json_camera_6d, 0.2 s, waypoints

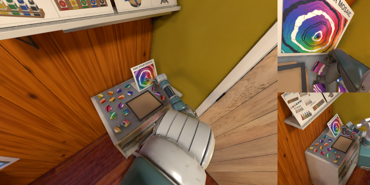R 154 -53 900, 1 65 76, 4 -76 65, 39, tips 15 10 125, 15 83 126, 6 43 74, -10 40 66, -22 39 60. Base. Head -53 49. Camera 1557, 0 -65 -76
{"arm": {"position": [0.154, -0.053, 0.900], "rotation": [-0.999, -0.027, 0.030, 0.040, -0.761, 0.647], "gripper": 0.039, "thumb": [0.015, 0.010, 0.125], "index": [0.015, 0.083, 0.126], "middle": [0.006, 0.043, 0.074], "ring": [-0.010, 0.040, 0.066], "little": [-0.022, 0.039, 0.060]}, "base": [0.000, 0.000, 0.000], "head": [-0.924, 0.855]}

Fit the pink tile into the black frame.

{"arm": {"position": [0.152, -0.050, 0.904], "rotation": [-0.999, -0.030, 0.028, 0.041, -0.763, 0.645], "gripper": 0.039, "thumb": [0.015, 0.010, 0.125], "index": [0.015, 0.083, 0.126], "middle": [0.006, 0.044, 0.074], "ring": [-0.010, 0.040, 0.066], "little": [-0.021, 0.039, 0.060]}, "base": [0.000, 0.000, 0.000], "head": [-0.923, 0.853]}
